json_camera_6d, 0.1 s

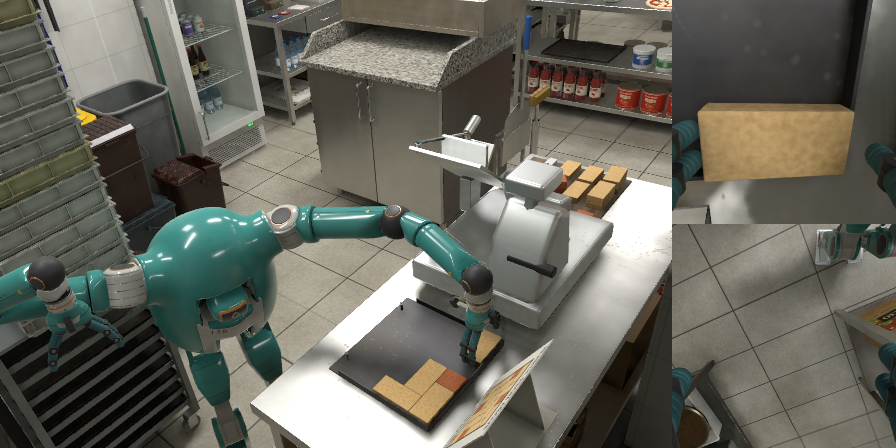R -574 295 1350, 12 82 56, 88 -35 33, 126, tips 0 -75 146, 12 74 147, -12 74 147. L 381 306 1524, 21 74 63, 66 -59 47, 115, tips 0 67 145, 12 -66 146, -12 -66 147. Base. Camera 1190, -12 -82 -56
{"right": {"position": [-0.574, 0.295, 1.350], "rotation": [-0.462, -0.453, 0.762, 0.879, -0.347, 0.327], "gripper": 0.126, "thumb": [0.000, -0.075, 0.146], "index": [0.012, 0.074, 0.147], "middle": [-0.012, 0.074, 0.147]}, "left": {"position": [0.381, 0.306, 1.524], "rotation": [-0.726, -0.316, 0.611, 0.655, -0.589, 0.473], "gripper": 0.115, "thumb": [0.000, 0.067, 0.145], "index": [0.012, -0.066, 0.146], "middle": [-0.012, -0.066, 0.147]}, "base": [0.000, 0.000, 0.000]}

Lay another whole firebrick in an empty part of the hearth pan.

{"right": {"position": [-0.574, 0.295, 1.350], "rotation": [-0.462, -0.453, 0.763, 0.879, -0.347, 0.327], "gripper": 0.126, "thumb": [0.000, -0.075, 0.146], "index": [0.012, 0.074, 0.147], "middle": [-0.012, 0.074, 0.147]}, "left": {"position": [0.362, 0.281, 1.522], "rotation": [-0.720, -0.320, 0.616, 0.664, -0.577, 0.476], "gripper": 0.114, "thumb": [0.000, 0.067, 0.145], "index": [0.012, -0.065, 0.147], "middle": [-0.012, -0.065, 0.147]}, "base": [0.000, 0.000, 0.000]}
